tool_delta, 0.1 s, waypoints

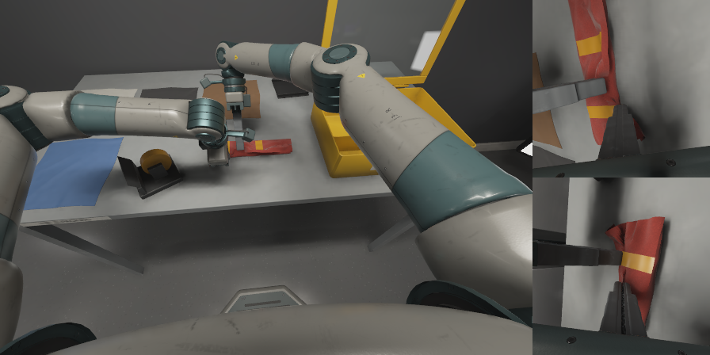R -86 499 482, 5 85 -53, -8 53 84, 2. L -131 509 447, -4 91 42, 9 42 -90, 0. Base. Head -6 54. Camera 1383, 0 82 58, 100 0 0

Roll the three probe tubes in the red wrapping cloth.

R501500500502500500510 L500498484 B500500500
